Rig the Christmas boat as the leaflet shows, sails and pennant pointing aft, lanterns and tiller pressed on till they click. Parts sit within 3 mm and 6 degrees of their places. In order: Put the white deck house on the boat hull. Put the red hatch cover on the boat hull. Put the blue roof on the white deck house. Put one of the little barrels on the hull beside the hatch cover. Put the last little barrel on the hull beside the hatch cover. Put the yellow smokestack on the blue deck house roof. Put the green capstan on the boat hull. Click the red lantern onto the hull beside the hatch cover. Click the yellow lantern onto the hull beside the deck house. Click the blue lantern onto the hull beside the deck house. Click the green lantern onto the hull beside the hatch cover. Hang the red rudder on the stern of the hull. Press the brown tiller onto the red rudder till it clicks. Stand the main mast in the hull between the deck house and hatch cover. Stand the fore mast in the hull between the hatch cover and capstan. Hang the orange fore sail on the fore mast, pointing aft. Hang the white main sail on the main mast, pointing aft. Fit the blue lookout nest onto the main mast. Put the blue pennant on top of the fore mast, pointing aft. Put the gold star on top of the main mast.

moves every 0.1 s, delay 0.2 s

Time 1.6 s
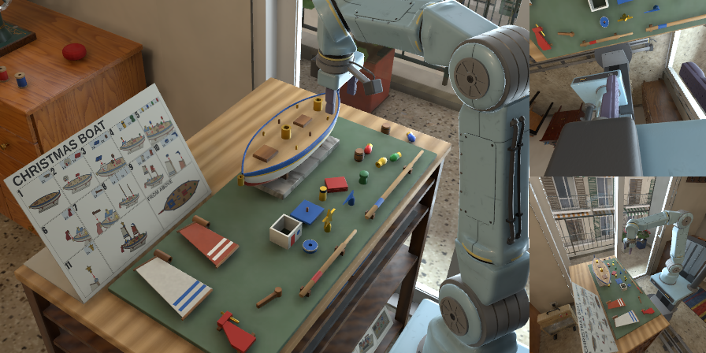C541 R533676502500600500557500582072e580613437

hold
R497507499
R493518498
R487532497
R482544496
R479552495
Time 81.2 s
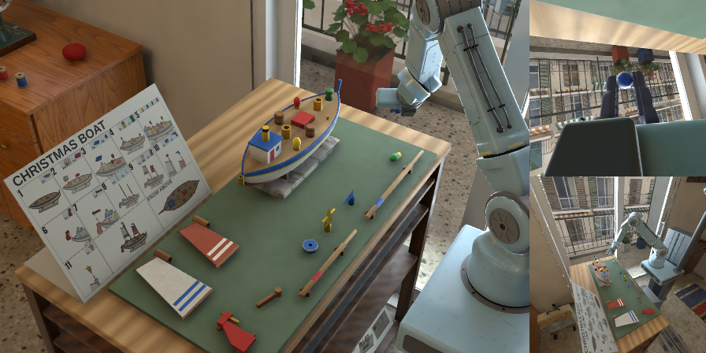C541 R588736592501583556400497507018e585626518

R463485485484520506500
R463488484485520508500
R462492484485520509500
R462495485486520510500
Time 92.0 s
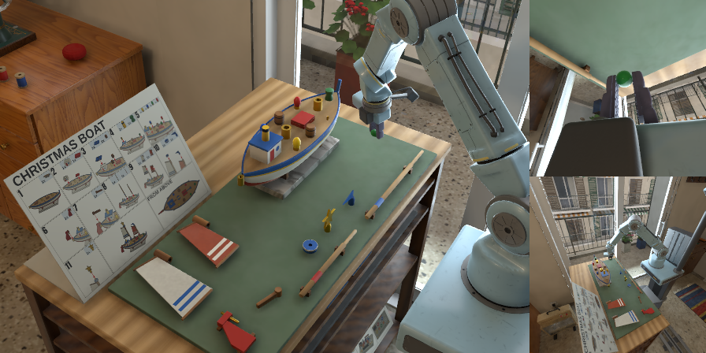C541 R571741571512599506453500588017e573630515

R470481505489509527500
R470481506490509527500
R470480507491510527500
R470480507492509526500
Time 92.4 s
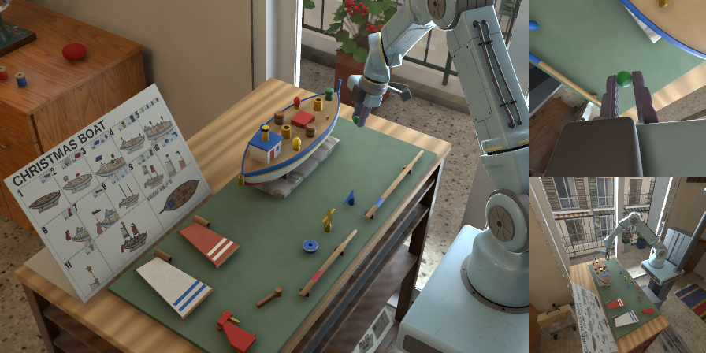C541 R558733573474596490465500594017e591628522

R471481506494508524500
R473488506495507520500
R478497506496506516500
R486507504498505512500
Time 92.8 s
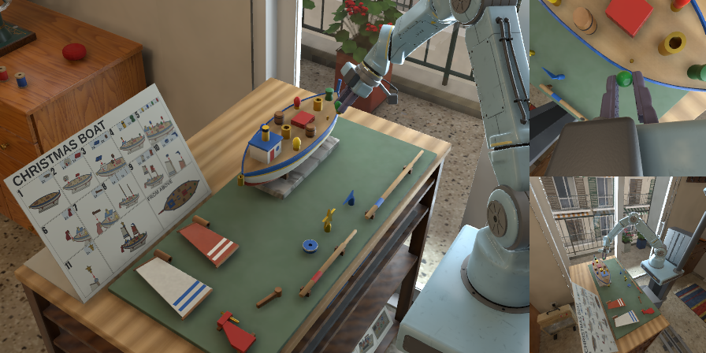C541 R546725576440579486477500597017e604630528

R494513502499503509500e508514513
R498510501499502505500e504509508
R499504501
hold
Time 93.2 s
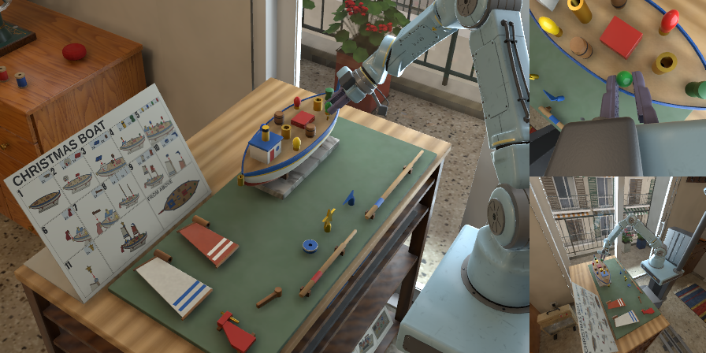C541 R541728577428568487483500599017e609635534

hold
hold
R500502499
R500503499500500501500
R500504500
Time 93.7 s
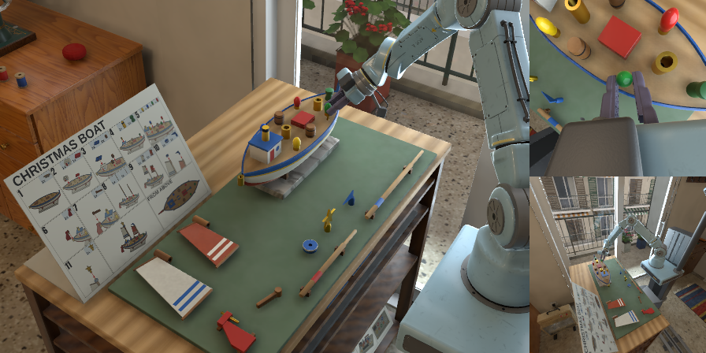C541 R541728577427568488484500599017e609636535

R501505500
R500505500
R500505500
R500505500
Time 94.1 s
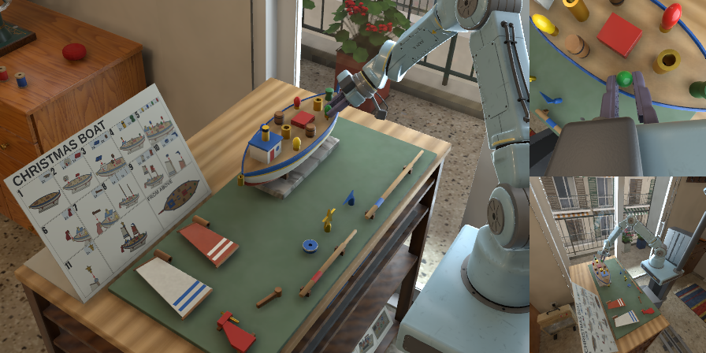C541 R541730577427567488484500599017e610637536

R500505500
R500505500
R500506500
R500509500
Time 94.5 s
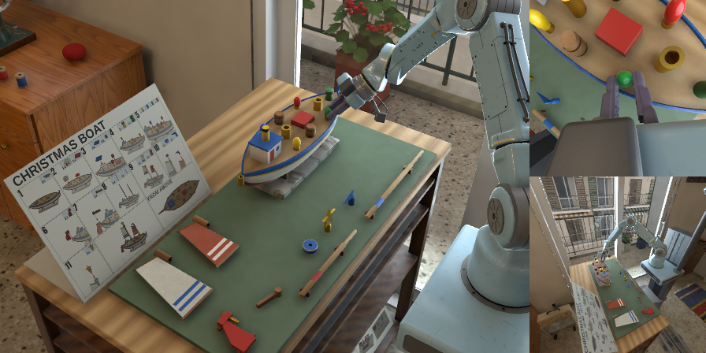C541 R541732577426567488484500599017e610639536

R500510500
R499510500
hold
R499507500
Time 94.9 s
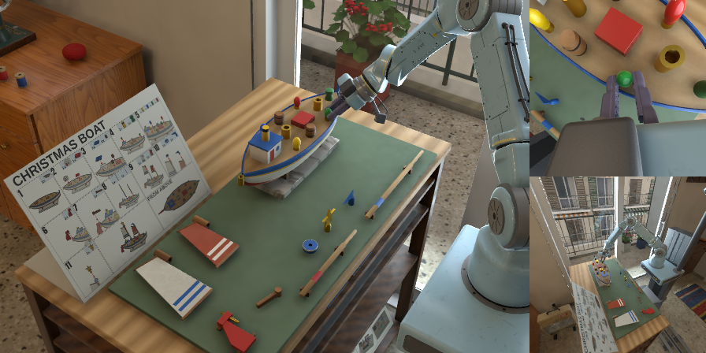C541 R541732577426566488484499599017e610639537

R499506500
R499505500
hold
hold
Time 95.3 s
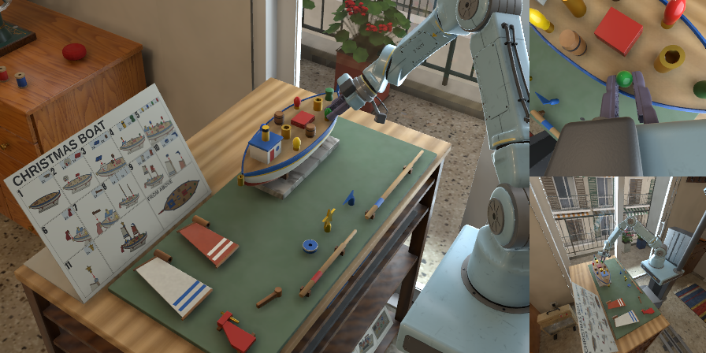C541 R541732577426566488484499599017e610639537

R499503500500500499500
R499501500500500500510
R499500500500500500508
hold
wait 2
